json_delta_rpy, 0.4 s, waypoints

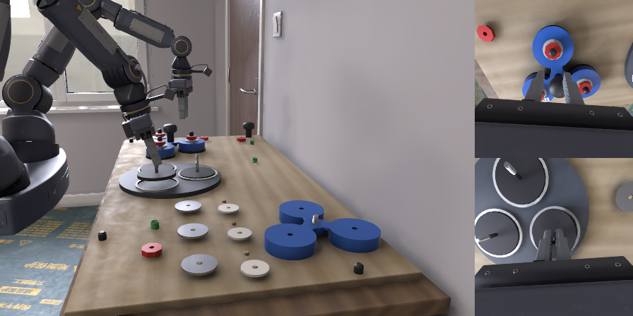R 430 -107 92, 30 1 -95, 5 -100 0, 6. L 520 279 141, 0 -1 -100, -27 -96 1, 30. Base. Camera 448 -1061 358, 18 95 -27, 98 -19 0

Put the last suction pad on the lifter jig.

{"right": {"position": {"x": 0.6, "y": 0.1, "z": -15.0}, "rotation": {"roll": 0.0, "pitch": -0.1, "yaw": 0.0}, "grip": 0.00}, "left": {"position": {"x": 0.0, "y": -0.4, "z": 0.1}}}
